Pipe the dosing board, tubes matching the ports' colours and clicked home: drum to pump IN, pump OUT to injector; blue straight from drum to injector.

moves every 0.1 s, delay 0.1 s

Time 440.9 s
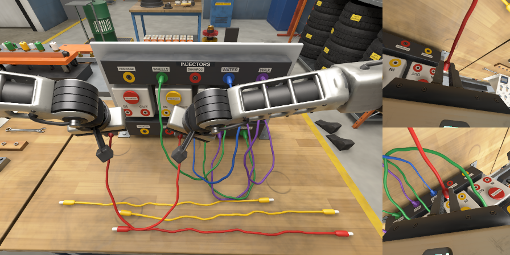C546 R491598338464581547409458503013e580535302 L443593335485586548402494480013e390519280 E500546

R488536534504495508500 L501514522502509497500
R485539525503499507500 L500512522503508497500
R482540516502502506500 L499511521502508498500
R481539510502504506500 L499510522502508498500
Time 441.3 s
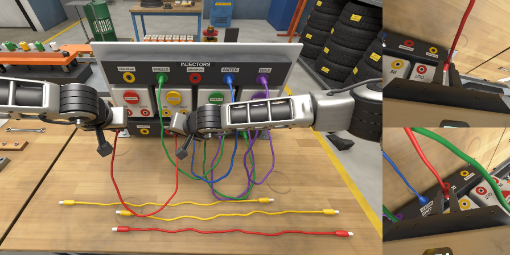C546 R484614349455574549414449497013e574549302 L443599344494585552400498492013e389522281 E500546

R483536508502504505500 L499509522501507498500
R487529512501504504500 L500506524501505499500
R490520515501503502500 L500504524501504500500
R495511513500502501500 L500502518
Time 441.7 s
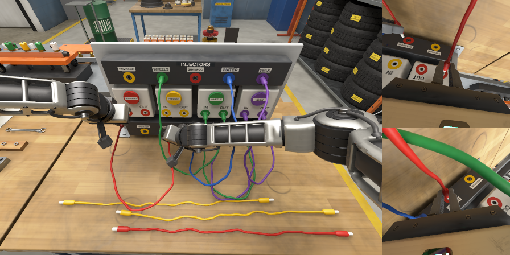C546 R478626354453570553417445500013e566559300 L442602354500584554400500501013e392524283 E500546

R498505508500501501500 L500500510
R500501504 L500500504
hold
L500500500
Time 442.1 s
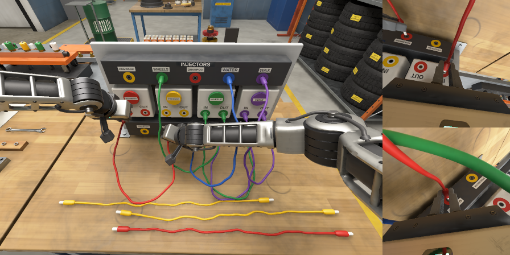C546 R477627356453570554417444501013e564560300 L442602357500584554400500501013e393524285 E500546

hold
hold
hold
R500500503 L500500502
R500500506500501499500 L501500505499500499500
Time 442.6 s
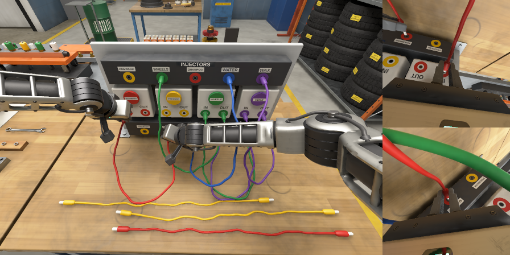C546 R478627357453570554417444501013e564560300 L442602357500584554400500501013e393524285 E500546

R500500508 L501500506
R500500508 L500500507
R500500509 L500500509
R500500511 L500500511e507497506
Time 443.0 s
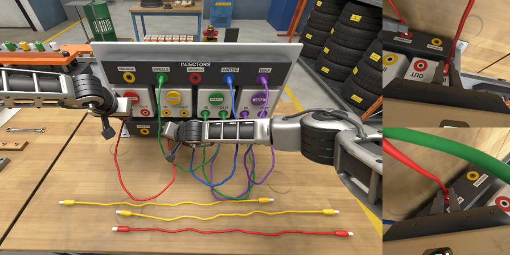C546 R477627359454571554417445502013e562559301 L443602360501585553400501501013e394524286 E500546

R501500511 L500500510
hold
L499500507
hold
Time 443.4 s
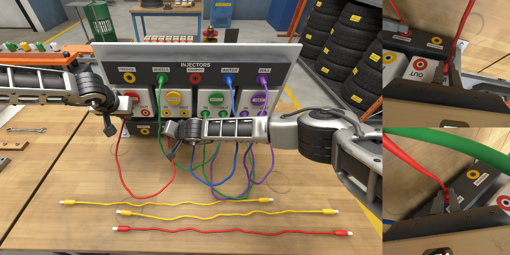C546 R477627361454571553417445502013e561558301 L443602361501585552400501501013e396524288 E500546

R500499507 L499500506
R501499512499501500500 L500499511499500500500
R501498517498501500500 L500498516498500500500
R501500519505501500500 L499500519505500500500
R501501521512501500500 L499501521513500500500
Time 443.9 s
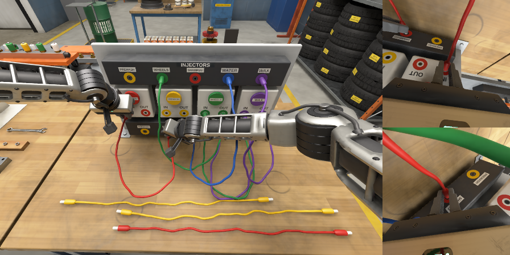C546 R477627363454573551416445503013e559557303 L442602363501587549400500501013e397524290 E500546

R502500522506499501500 L500500521507499500500
R502498521496498501500 L500497523497498500500
R502498523498500500500 L500497525499499500500
R502499525507504500500 L500499526509502499500
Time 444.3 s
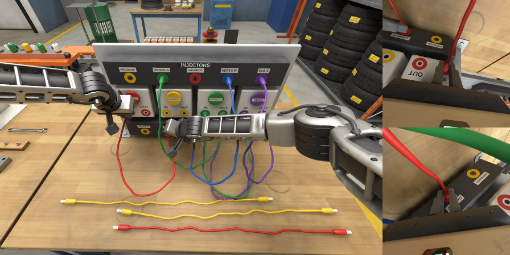C545 R477627364452572549417445500013e558555304 L442602364499588548400499499013e398524292 E500546

R501499527509506500500 L499499527510504499500e501502501
R501498528504506501500 L499497526504505499500e504498503
R502497529502504501500 L500497527503502499500e507497505
R503498529504501501500 L500497527506499500500
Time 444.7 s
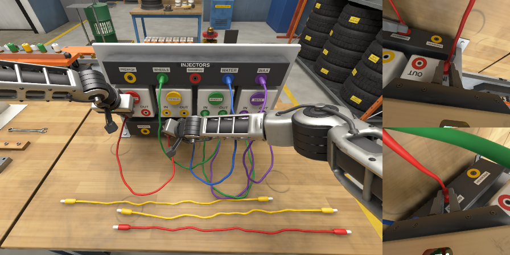C545 R477628365454572552417445503013e557557304 L442603365502587550400500503013e398523292 E500546

R502499520 L500498518
R501499507504502501500 L500499505505499499500
R501499503503502500500 L500499501
R501499503 L500499501
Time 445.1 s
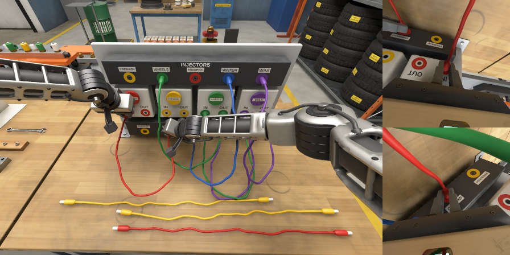C546 R477627362453571553417444501013e560557301 L443602362501586551400500501013e397522288 E500546

L500499502502500500500
R501499504501501500500
hold
hold
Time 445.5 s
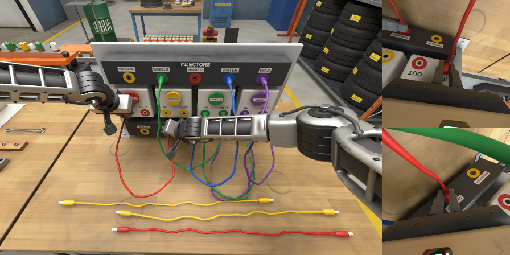C546 R477627362453571553417444501013e560557301 L442602363501585552400500501013e397522288 E500546

R501499503501501500512 L500499501501500500512
hold
hold
hold
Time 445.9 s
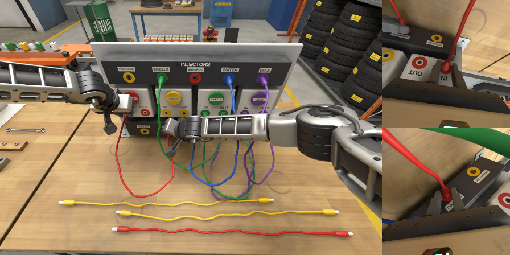C546 R478627363454571554417444502025e560557301 L442602363501585553400501501025e397522288 E500546

R500500499
R504493492 L500495493500499500500
R509484482499499498500 L499488484499498500500
R514473478498499497500 L499483482499496500500
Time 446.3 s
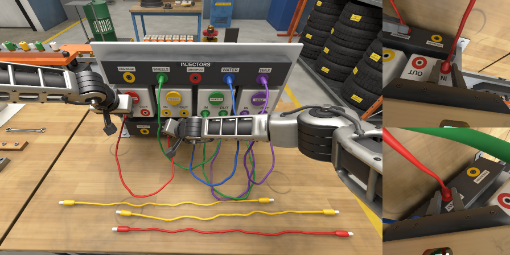C546 R479625360454571554417445502025e564556301 L442601361501585553400500501025e395521286 E500546

R516467478497499495500 L497483484500494500500
R518464477497501493500 L496486487500493500500
R520464474496502491500 L495489488500491500500
R521468467496505489500 L494492488501490501500
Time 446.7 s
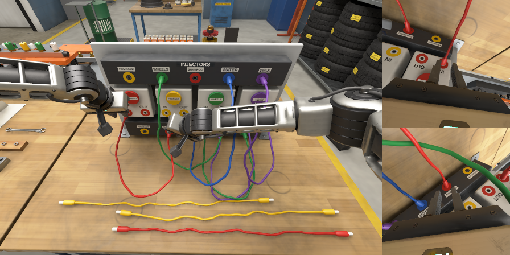C546 R486611350460576551412452504025e574544303 L441594354496585552400501492025e392518283 E500546

R523475459495509487500 L493496488501490501500
R522483454494512486500 L492500488501490500500
R521488452494514486500 L492502488502491500500
R520493452494514487500 L492504488502491500500
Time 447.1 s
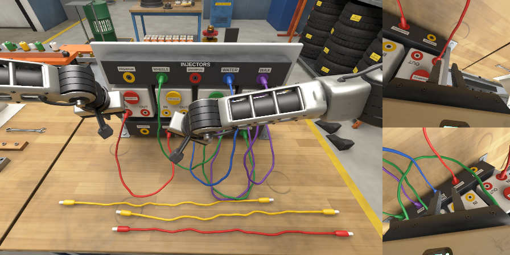C546 R495601333482585549407469519025e574536304 L438592349488584553403500477025e390518281 E500546

R521496452493515487500 L492506487501491500500
R524499454492515488500 L491508485501489500500
R527500455492516489503 L489509483501486500500e500501500
R529503458493516490500 L487511481501484501500e500503501
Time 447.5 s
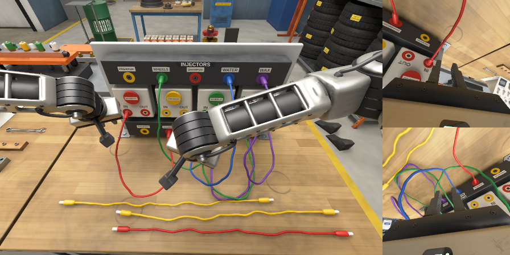C546 R505599313507591542409488541027e570535305 L434595343480583552407501462025e389520280 E500546

R531505462493515492503 L486513481501482501500e500507502
R531507468494513494500e505498499 L486515480500480501500e503509505
R531509474495512495500e508492499 L487515480500480501500e503508505
R531510480496511496500 L487515479500481500500
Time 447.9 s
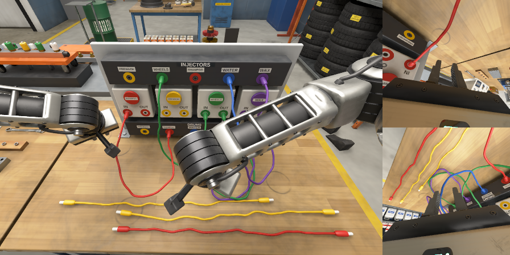C546 R518602298524592531419501559031e572535304 L428601335465582545421500439025e390523282 E500546

R530510483496511497504 L485516478500480500500
R531512486497510497500 L484517477499480500500
R532514490499509497500 L484518477499480501500
R534518496501509496500 L481520473500480501500
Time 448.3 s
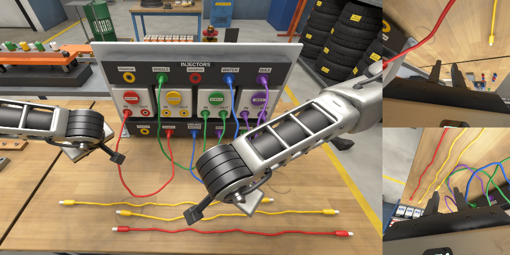C546 R531606291532592522429508570035e580537302 L422608325454582533442500418025e390528282 E500546

R535522502503509496500 L479522469500480500500
R535526509505508496500 L477523466500481499500
R534528516507507496500 L476524466500481499500e486521481
R530525518507507497500 L478522469500482500500e489518484
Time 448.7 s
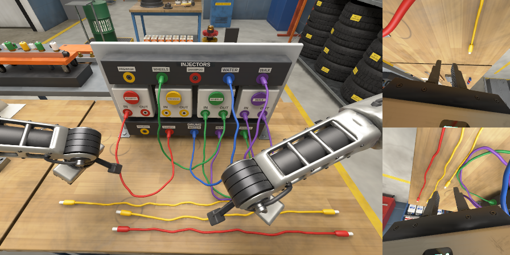C546 R544615292539589522438508578035e588540298 L414616314447582520465500406025e387532279 E500546

R525521515506507498500 L480519474500482500500
R519516512505506499500 L485514480500485500500
R514512509504505499500 L489511485500488500500
R508507505503504499500 L493507491500492500500
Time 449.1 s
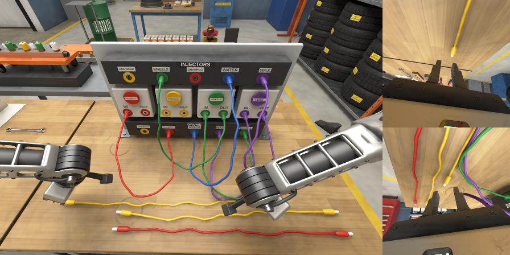C546 R555624299544586526447502584035e594543295 L406624302443582506490500401025e383538273 E500546

R504504503 L496504495500495500500
R502501502501501500500
hold
L500500500
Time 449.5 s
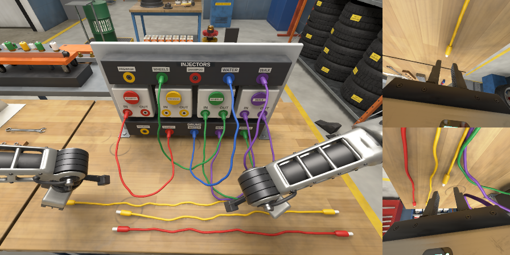C546 R558626301546585526450500587035e595544294 L404626299443582501498501400025e383539272 E500546

hold
hold
R500507501
R500517504
R500521504
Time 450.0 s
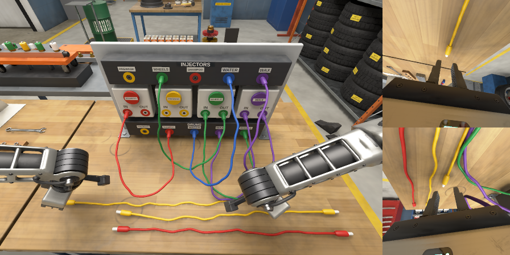C546 R558628301546585526450500587035e595545294 L404626299443582501498501400025e383539272 E500546

R500520503
R500517501
R500515500
R500510500
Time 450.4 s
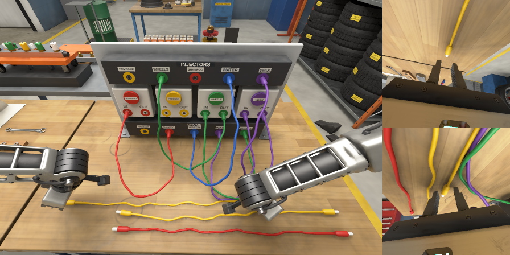C546 R558637302546585526450500587035e592550294 L404626299443582501498501400025e383539272 E500546

hold
R500502500500499501465
hold
hold
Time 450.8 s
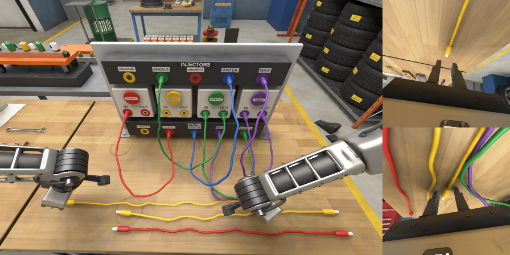C546 R558638302546585527450500586035e592551294 L404626299443582502498501400025e383539272 E500546

hold
hold
hold
hold
hold
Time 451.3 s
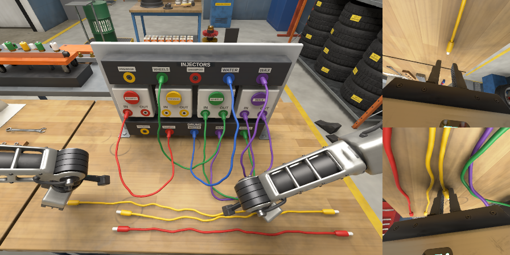C546 R558638302546585527449500586013e592551294 L404626299443582502498501400025e383539272 E500546

hold
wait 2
L505509500500498500500
L510518500499497501500
L510522500499497501500
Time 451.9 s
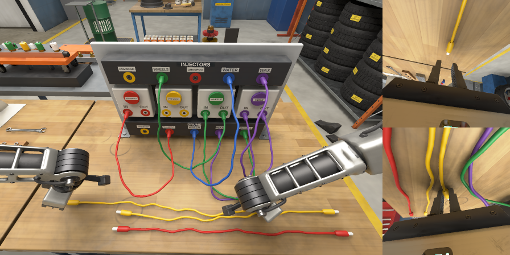C546 R558638302546585527449500586013e592551294 L405629299443582500500501400025e385542275 E500546

L507520500
L503517499
L501514500
L500508500
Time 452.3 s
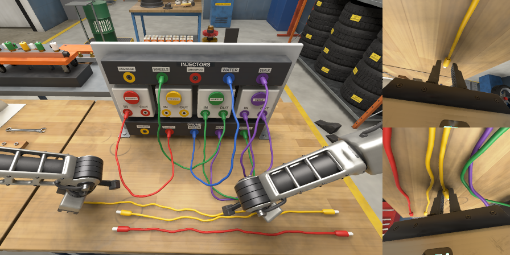C546 R558638302546585527449500586013e592551294 L408637299442582499502500400025e389546278 E500546

hold
hold
L500502500500500499475
hold
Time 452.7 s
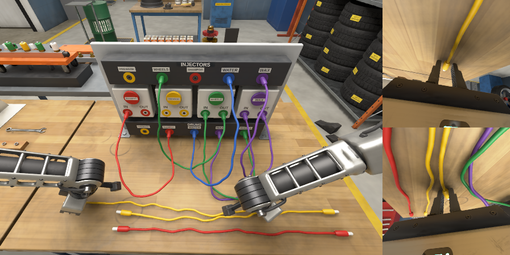C546 R558638302546585527449500586013e592551294 L408638299442582499502500400024e389546278 E500546

hold
hold
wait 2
R500489496499501500500 L501489500499501500500
R498475489497501500500 L502475500499502500500
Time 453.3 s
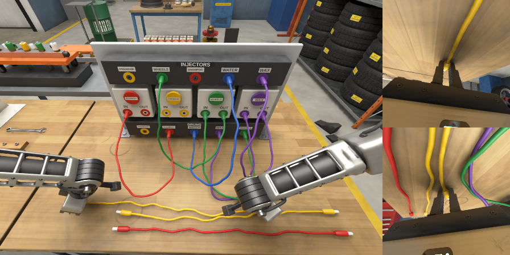C546 R558637302546585527450500586013e593550294 L408637299443582499502500400013e388545278 E500546

R496468478495502501500 L505468501499506499500
R492469470494502502500 L506468500497509499500
R482468472493501502500 L506466501496512499500
R472466478493499503500e484489512 L506463502495515499500e493479491
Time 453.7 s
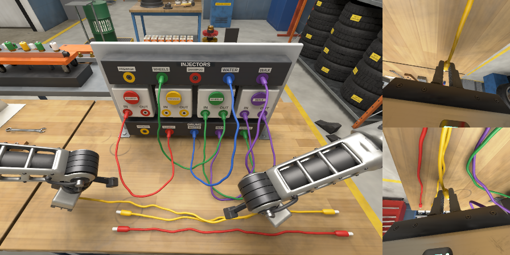C546 R555624292544588519451505587013e594545294 L410624299444583502491497400013e384538274 E500546

R464465484494497503500 L506462502495516498500e492477491
R461464490496495504500 L507463503495516498500e492481490
R460465496498492504500e467475518 L508465504495516499500
R461467501499490504500e466470516 L511467505495517500500
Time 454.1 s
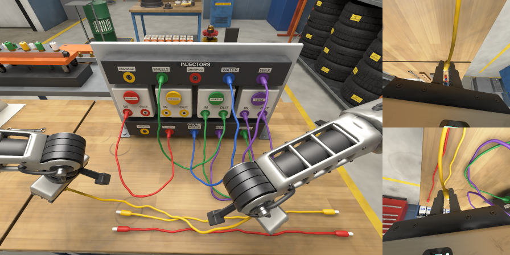C546 R542611286540591515447509585013e586541299 L412610300447584509471491405013e382531271 E500546

R463470506501488505500 L515471507495517501500
R466473511503486506500 L518476508495517502500
R470477516505484507500 L519481509496517503500
R473480519506484507500 L519486509496517503500
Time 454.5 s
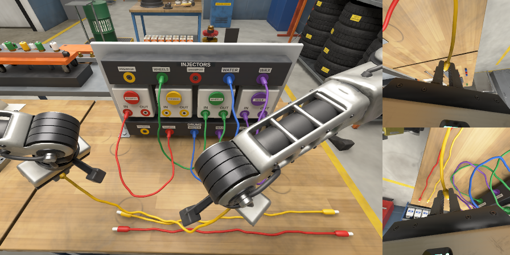C546 R525596289528593524431502572013e573529304 L419596303449584517446483418013e383525273 E500546

R476483520507484507500 L519489510497515503500
R478485520507484508500 L520491510497514502500
R481487521506484508500 L520493510498514502500
R482488521506484509500 L520495511499515503500
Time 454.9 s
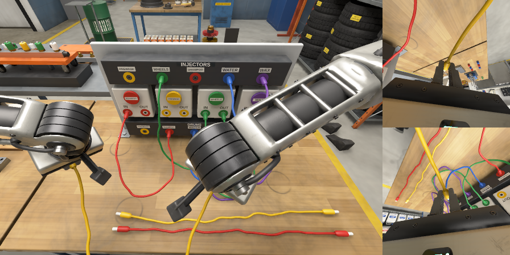C546 R514589297511592538416488553013e575524304 L428592307450583524429477433013e389522280 E500546

R482489522506484509500e519503495 L521498512499515503500
R483490522506485510500 L522501514499515502500
R485493523505486511500 L522506516500517501500
R486494523506486511500 L523511518502518500500
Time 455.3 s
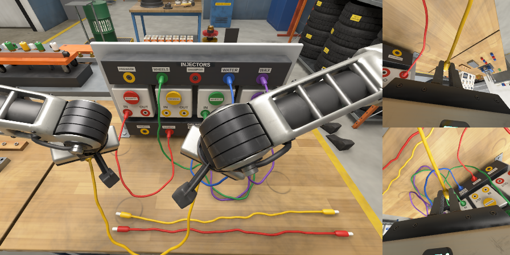C546 R508585306492589545409475534013e581525302 L435591312453582533419473448013e394521285 E500546

R489496523506488511500 L523517520503518499500
R492499522506490512500 L523522522503518499500
R496503521506493512500 L522528523503518497500
R499505519506495512500 L522533525503518496500e507512507
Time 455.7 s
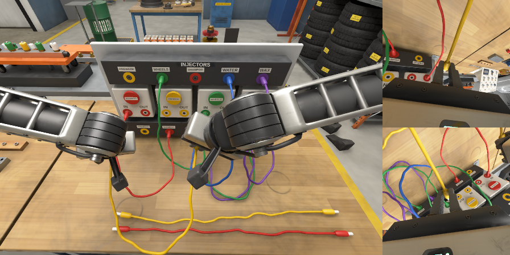C546 R503584317466580549411455513013e593530296 L446599322465580548407475474013e400526291 E500546

R500507519505496512500 L520537528503518495500
R500508520505497511500 L517539531503516496500
R498509519504498510500 L511537533502512497500
R497508517503498509500 L505533535501509499500
